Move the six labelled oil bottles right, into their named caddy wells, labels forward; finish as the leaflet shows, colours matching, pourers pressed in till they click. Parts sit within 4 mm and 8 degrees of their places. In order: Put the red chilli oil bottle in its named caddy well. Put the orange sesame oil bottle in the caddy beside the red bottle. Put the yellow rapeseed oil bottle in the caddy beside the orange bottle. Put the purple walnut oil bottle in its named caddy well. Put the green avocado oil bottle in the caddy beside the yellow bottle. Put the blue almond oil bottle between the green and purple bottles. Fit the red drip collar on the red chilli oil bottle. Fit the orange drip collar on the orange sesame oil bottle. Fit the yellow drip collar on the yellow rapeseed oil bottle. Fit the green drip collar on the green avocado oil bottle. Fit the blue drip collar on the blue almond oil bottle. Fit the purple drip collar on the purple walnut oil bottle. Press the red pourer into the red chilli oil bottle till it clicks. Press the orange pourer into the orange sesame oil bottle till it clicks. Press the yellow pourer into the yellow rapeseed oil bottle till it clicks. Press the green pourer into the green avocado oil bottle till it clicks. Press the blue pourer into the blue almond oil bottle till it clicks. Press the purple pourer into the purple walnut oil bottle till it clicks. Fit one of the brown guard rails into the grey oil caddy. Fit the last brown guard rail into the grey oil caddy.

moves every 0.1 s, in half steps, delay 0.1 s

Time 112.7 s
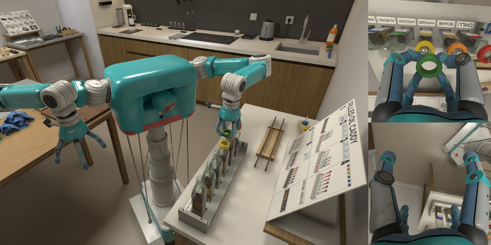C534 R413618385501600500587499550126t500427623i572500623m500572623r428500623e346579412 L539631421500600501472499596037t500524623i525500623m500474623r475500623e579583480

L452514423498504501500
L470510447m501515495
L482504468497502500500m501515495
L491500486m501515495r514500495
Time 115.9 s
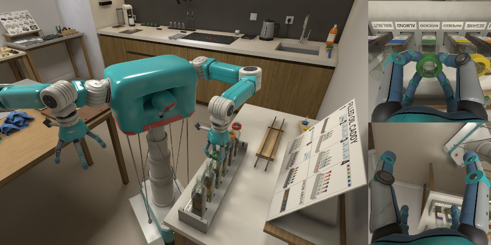C534 R413618385501600500587499550126t500427623i572500623m500572623r428500623e347579412 L531644408500600500475500597037t500524623i525500623m500474623r475500623e570591469

L500494500t500502500i501500500m500499500r499500500
L498492501t500503500i503500500m500497500r497500500
L498484501t500504500i504500500m500497500r496500500
L498474501t500508500i508500500m500492500r492500500
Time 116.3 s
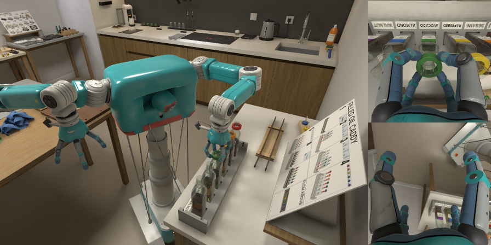C534 R413618385501600500587499550126t500427623i572500623m500572623r428500623e347579412 L531643408500600500475500597043t500527623i528500623m500471623r472500623e570590469

L500454503t500515500i515500500m500485500r485500500
L501428504i512500500m500488500
L511412522
L526410548i504500500
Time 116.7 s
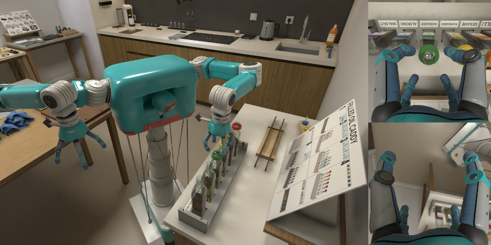C534 R413618385501600500587499550126t500427623i572500623m500572623r428500623e347579412 L532629410500600500475500597069t500541623i541500623m500459623r459500623e570583471

L543424576
L558444597
L570468608e574482600
L575494611
